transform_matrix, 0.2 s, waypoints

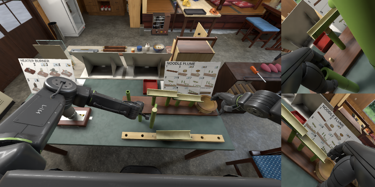R 423 -370 289, 0 0 -100, 100 1 0, 72, tips 13 -3 105, 18 81 106, 3 82 106, -11 82 102, -23 82 89. L 473 12 121, 0 0 -100, -96 27 0, 19, tips 13 -23 104, 18 -54 105, 3 -55 106, -11 -49 103, -23 -51 92. Base. Camera 128 0 769, 60 2 -80, 3 -100 0
right matrix: -0.011 1.000 0.001 0.423 1.000 0.011 0.003 -0.370 0.003 0.001 -1.000 0.289; gripper: 0.072; thumb: 0.013 -0.003 0.105; index: 0.018 0.081 0.106; middle: 0.003 0.082 0.106; ring: -0.011 0.082 0.102; little: -0.023 0.082 0.089
left matrix: -0.266 -0.964 0.001 0.473 -0.964 0.266 0.000 0.012 -0.001 -0.001 -1.000 0.121; gripper: 0.019; thumb: 0.013 -0.023 0.104; index: 0.018 -0.054 0.105; middle: 0.003 -0.055 0.106; ring: -0.011 -0.049 0.103; little: -0.023 -0.051 0.092
base: 0.000 0.000 0.000

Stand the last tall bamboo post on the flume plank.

right index: 0.018 0.082 0.106
left matrix: -0.257 -0.966 0.000 0.475 -0.966 0.257 0.001 0.011 -0.001 0.000 -1.000 0.130; gripper: 0.004; thumb: 0.014 -0.036 0.101; index: 0.017 -0.045 0.102; middle: 0.003 -0.048 0.103; ring: -0.011 -0.047 0.103; little: -0.023 -0.049 0.092
